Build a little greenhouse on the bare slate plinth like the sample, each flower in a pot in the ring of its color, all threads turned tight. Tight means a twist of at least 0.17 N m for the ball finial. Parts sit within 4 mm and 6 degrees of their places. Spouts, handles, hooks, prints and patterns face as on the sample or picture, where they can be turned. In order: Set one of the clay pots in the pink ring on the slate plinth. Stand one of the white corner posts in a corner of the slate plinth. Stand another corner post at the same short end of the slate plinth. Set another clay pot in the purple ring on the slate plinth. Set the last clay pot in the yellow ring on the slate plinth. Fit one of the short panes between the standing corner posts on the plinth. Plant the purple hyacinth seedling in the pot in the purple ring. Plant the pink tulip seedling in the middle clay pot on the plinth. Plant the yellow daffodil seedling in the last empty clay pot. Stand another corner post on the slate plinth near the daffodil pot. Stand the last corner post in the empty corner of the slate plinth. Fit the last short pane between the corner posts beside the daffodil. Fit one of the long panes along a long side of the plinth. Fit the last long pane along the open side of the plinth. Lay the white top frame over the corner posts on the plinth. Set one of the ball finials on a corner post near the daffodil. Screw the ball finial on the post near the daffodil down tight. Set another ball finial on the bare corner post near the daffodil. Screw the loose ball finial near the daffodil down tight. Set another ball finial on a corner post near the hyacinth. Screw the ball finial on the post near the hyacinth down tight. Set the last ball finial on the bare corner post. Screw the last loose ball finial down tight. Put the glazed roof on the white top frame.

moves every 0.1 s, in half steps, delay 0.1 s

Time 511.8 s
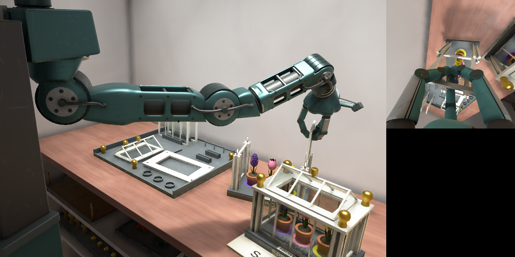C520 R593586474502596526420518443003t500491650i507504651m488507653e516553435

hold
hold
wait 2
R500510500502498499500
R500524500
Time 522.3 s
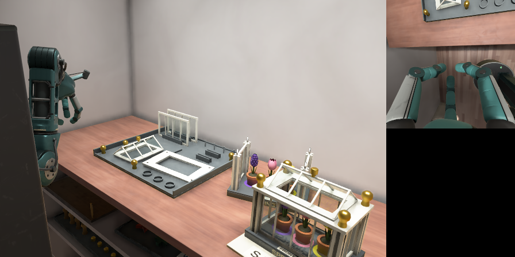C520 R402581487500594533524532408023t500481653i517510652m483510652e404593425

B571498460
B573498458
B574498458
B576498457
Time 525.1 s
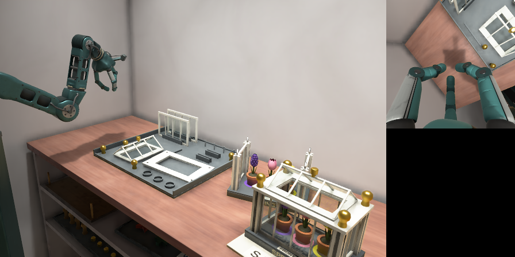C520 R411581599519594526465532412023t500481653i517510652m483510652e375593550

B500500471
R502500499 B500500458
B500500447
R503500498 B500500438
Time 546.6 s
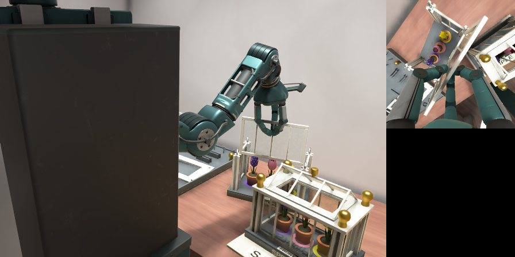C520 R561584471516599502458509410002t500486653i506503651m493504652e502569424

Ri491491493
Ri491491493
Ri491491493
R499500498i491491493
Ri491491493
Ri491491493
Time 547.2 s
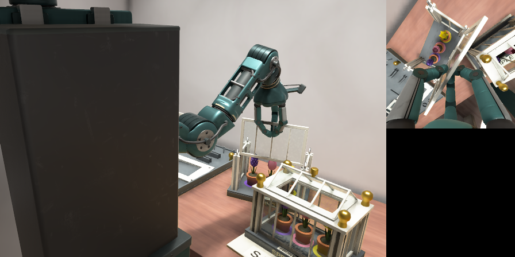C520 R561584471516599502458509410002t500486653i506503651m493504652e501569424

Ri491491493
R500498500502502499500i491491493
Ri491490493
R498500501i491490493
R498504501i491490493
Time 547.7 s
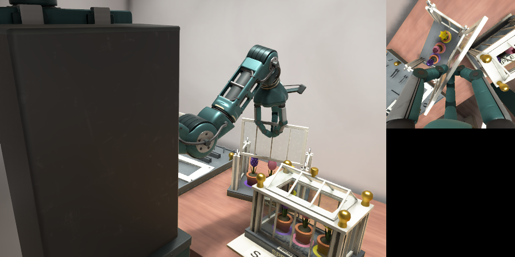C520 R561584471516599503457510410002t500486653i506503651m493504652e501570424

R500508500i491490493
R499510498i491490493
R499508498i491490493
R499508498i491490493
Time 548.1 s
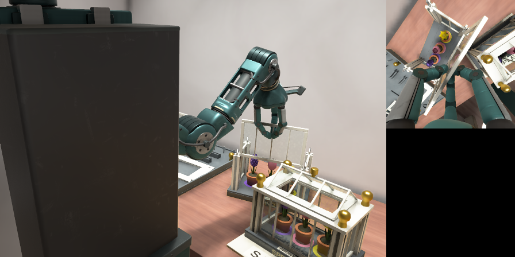C520 R561586471516599503457510410002t500486653i506503651m493504652e501571424

Ri491490492
Ri491490492
R500498500i491490493
Ri491490493
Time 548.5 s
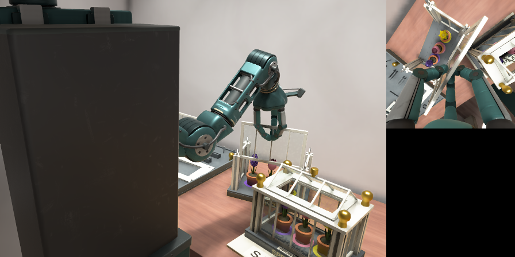C520 R560587471516599503457510410002t500486653i506503650m493504652e501572424

Ri491490493
Ri491490493
Ri491490493
Ri491490493
Ri491490493
R500506500501500502500i491490493
R500518500i491490493
R499538498i491490493
R500556500i491490493
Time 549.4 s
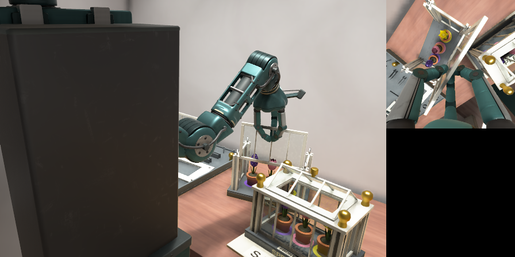C520 R561589471515599503457510410002t500486653i506503651m493504652e501573423

R500572500i491490493
R498578501i491490493
R497574499i491490493
R500564500i491490493
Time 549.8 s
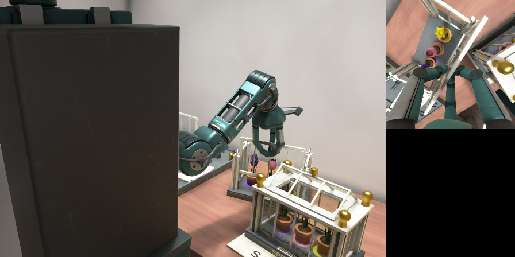C520 R561602471515599503457510410002t500486653i506503651m493504652e498581421

R500550500i491490493
R499538498i491490493
R499526498t499511495i491490493
R500514500t499511495i491490493
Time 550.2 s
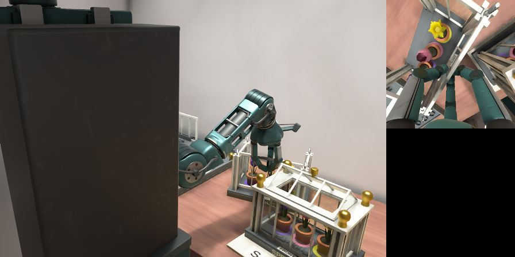C520 R560614471515599503457509410002t500486653i506503651m493504652e495587420

R500506500t499511495i491490493
R498502501t499511495i491490493
Rt499511495i491490493
Rt499511495i491490493
Rt499511495i492490493
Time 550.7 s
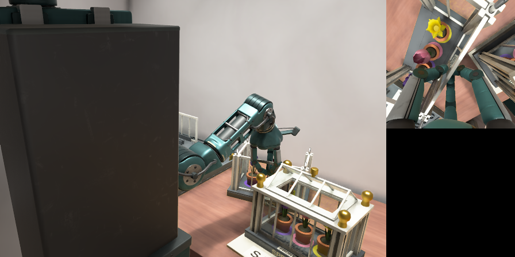C520 R560616472515599503457510410002t500486653i506503651m493504652e495588419

Rt499511495i492490493
Rt499511495i492490493
Rt499511495i491490492m511494493
Rt499509496i492492494m510494494
Rt500504499i497496498m504498498
Rt500499500i501500500m499500500
hold
Rt500498500i502501500m498501500
Ri502501500m498501500
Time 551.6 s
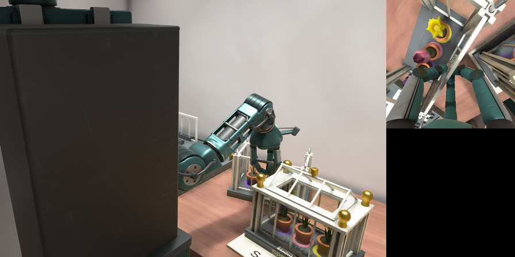C520 R560616472515599503457510410006t500483653i507504651m492505652e495588419

Rt500496499i505503500m495503500
Rt500495499i508504501m492505500
Rt500497499m493504500
Rt500501500i505503501
Rt500502500
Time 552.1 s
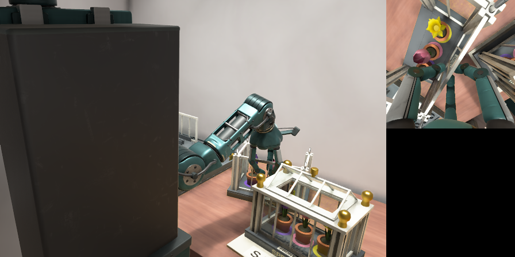C520 R560616472515599503457510410019t500479652i514508651m485509652e495588419

hold
hold
R500490500
R499476498
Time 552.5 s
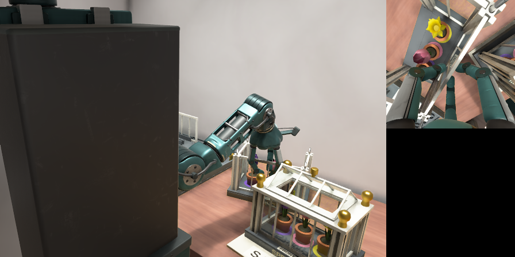C520 R560616472515599503457510410021t500481652i516509652m483510652e495588419

R499454498
R496440500
R482434501500498500500
R464440503500494500500
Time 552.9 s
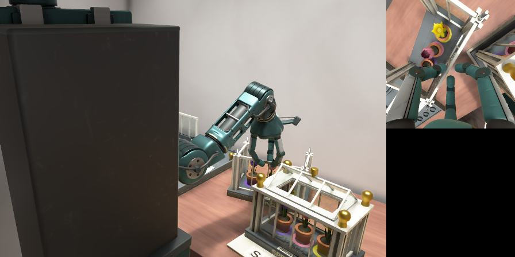C520 R560606472516599503457510410021t500481652i516509652m483510652e496585421

R439458504500490500500
R418480503500488500500
R403498505498486501500
R403510505498486501500
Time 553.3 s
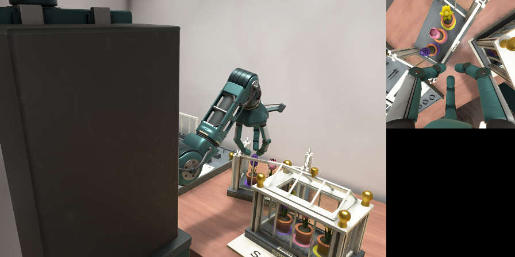C520 R546599472516599505464511407021t500481652i516509652m483510652e493587423

R413528506499488503500
R430542505499490503500
R450544502
R466540502500496500500
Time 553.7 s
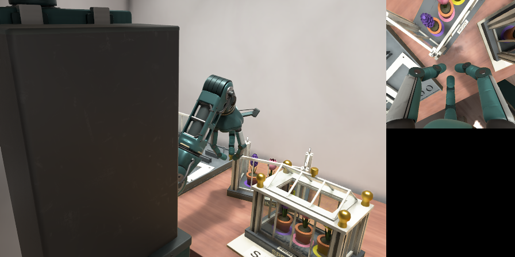C520 R529605473515599506472510405021t500481652i516509652m483510652e484597423

R478530502500496500500
R487518501
R493508500
hold
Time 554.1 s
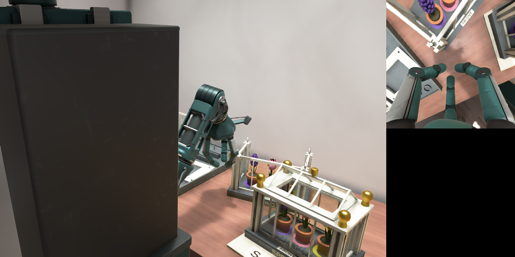C520 R525610474515599506473510404021t500481652i516509652m483510652e479603422

hold
hold
B502500500
B507500500
B514500501
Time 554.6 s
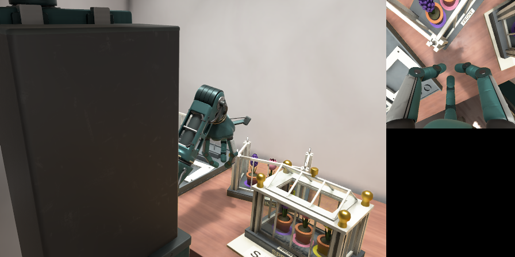C520 R525610474515599506473510404021t500481652i516509652m483510652e479603422

B522500501
B529500502
B537500502
B543500502
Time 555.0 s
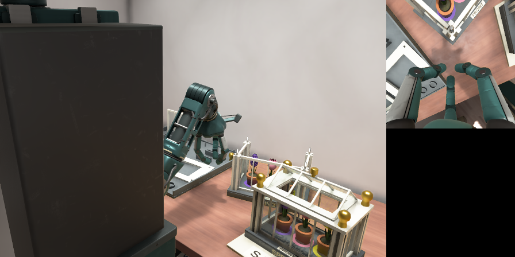C520 R517610481515599506474510404021t500481652i516509652m483510652e473603427

B550500502
B555500503
B560500503
B564500503
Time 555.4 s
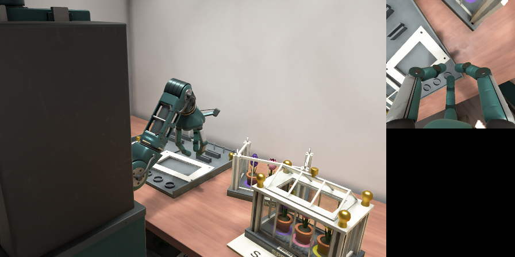C520 R500610496515599506474510404021t500481652i516509652m483510652e458603441

B568500503
B571500504
B573500504
B574501504
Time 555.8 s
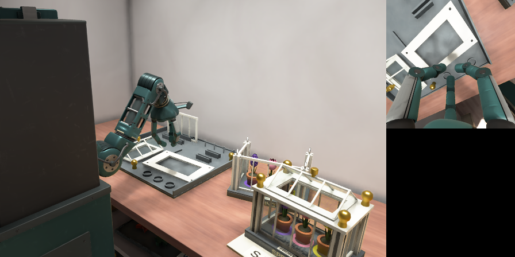C520 R478610516515599506475510404021t500481652i516509652m483510652e436603460

B575501504
B574500503
B573500501
R502500499 B571500503
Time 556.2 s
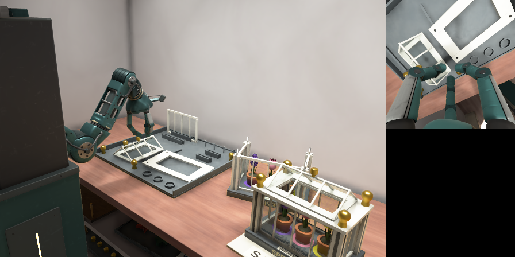C520 R453610537515599506476510403021t500481652i516509652m483510652e412603481

B569500504
B566500503
B562500503
B556500503
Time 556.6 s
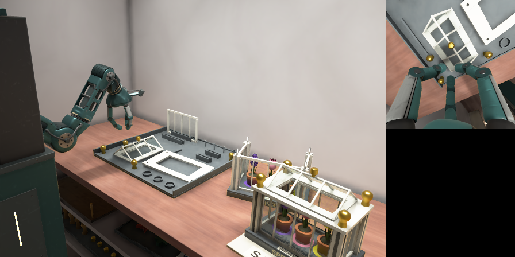C520 R430610557515599506477510403021t500481652i516509652m483510652e389603500

B550500503
B544500503
B539500502
B532500502
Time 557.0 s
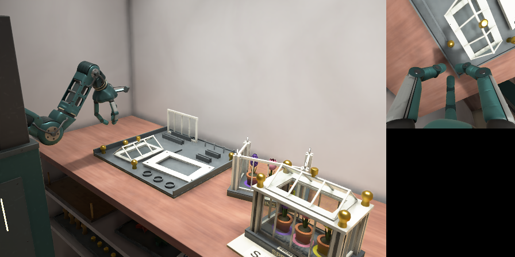C520 R414610570515599506478510403021t500481652i516509652m483510652e372603514

B524500501
B516500501
B509500500
B503500498
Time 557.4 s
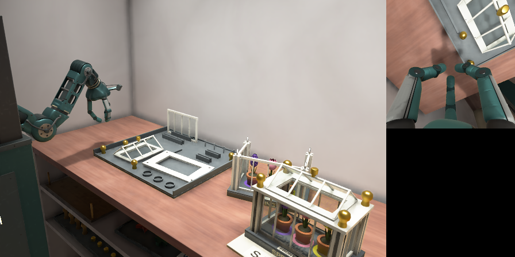C520 R406610577515599506478510403021t500481652i516509652m483510652e364603522

B501500492
B501500484
B502500475
R500500500 B503500467
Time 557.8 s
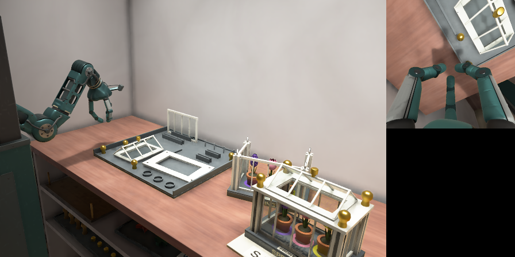C520 R409610575515599506475510404021t500481652i516509652m483510652e364603522

B505500460
B506500453
B506500446
R500500500 B506500439
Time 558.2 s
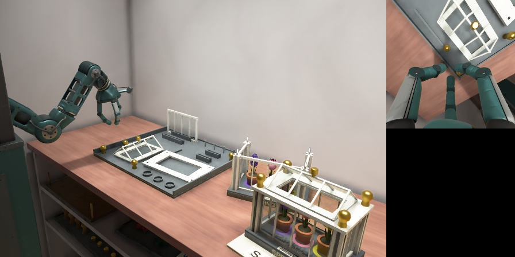C520 R421610566515599504464510407021t500481652i516509652m483510652e369603519

R502500499 B507500433
B508500429
B508500425
R500500500 B508500421
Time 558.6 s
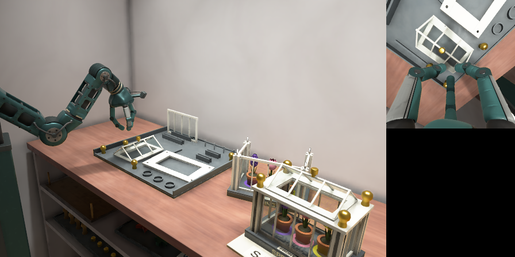C520 R438610550516599501446510416021t500481652i516509652m483510652e377603514

B509500417
B509500414
B509499412
B509499412
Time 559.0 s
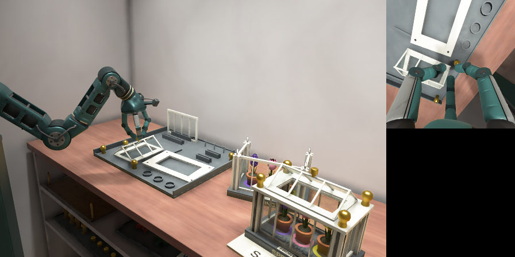C520 R453610525516599497428510432021t500481652i516509652m483510652e386603505

B510499414
B510499415
B509500416
B509500418
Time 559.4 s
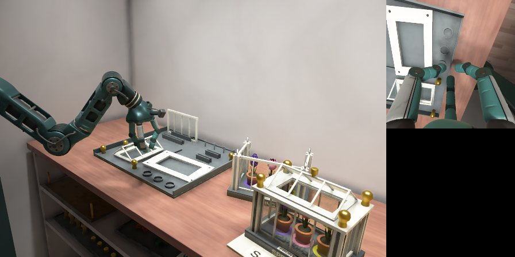C520 R462610497515599494413510452021t500481652i516509652m483510652e392603494

B508500423
B508500427
B507500432
B507500437
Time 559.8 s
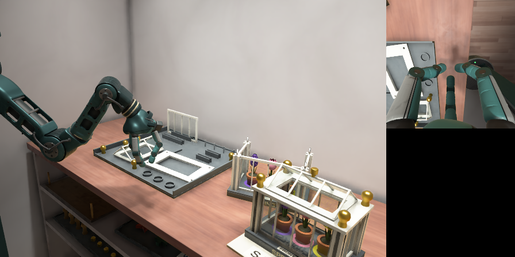C520 R464610471513599491405510472021t500481652i516509652m483510652e395603483

B506500444
B506500450
B505500458
R499498503 B504500465
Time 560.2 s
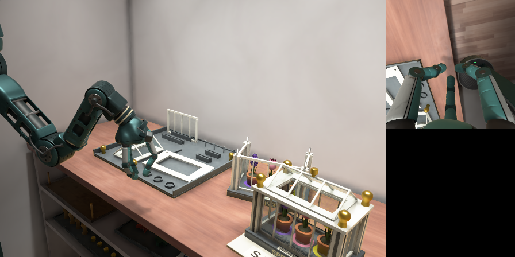C520 R462610452511599489401510487021t500481652i516509652m483510652e396603475

B503500474
B502500483
R501500502 B501500491
hold
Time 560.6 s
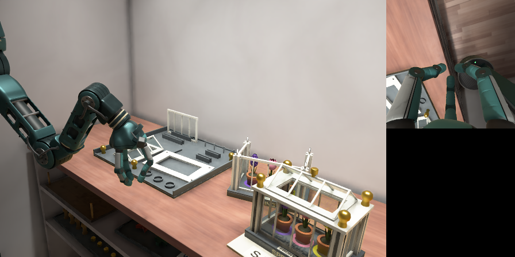C520 R460610444510599488401510494021t500481652i516509652m483510652e396603471

hold
hold
R501500513500498500500t500499500i502501500m499501500 B500500500
R504498530502496499500
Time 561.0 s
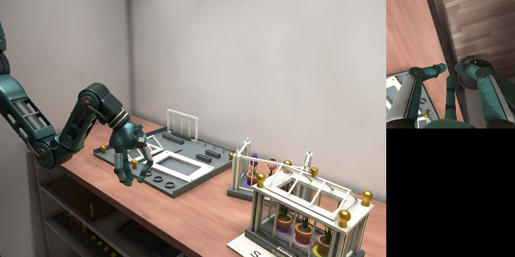C520 R460610444510599488401510495022t500481652i516509652m483510652e396603471

R508498556501492497500
R512496577501490497500t500499500
R515496598502488496500
R519496608502486496500
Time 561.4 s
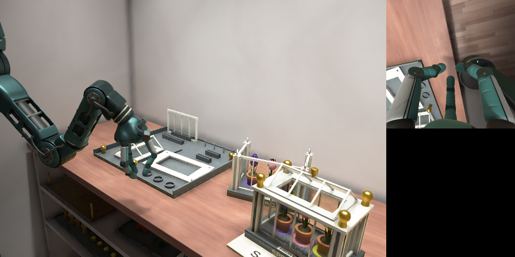C520 R462610457513599489401511489024t500480652i518510652m482510652e397604476

R519496612501484495500
R520496614501484495500
R519496615504484495500
R518494613504484495500
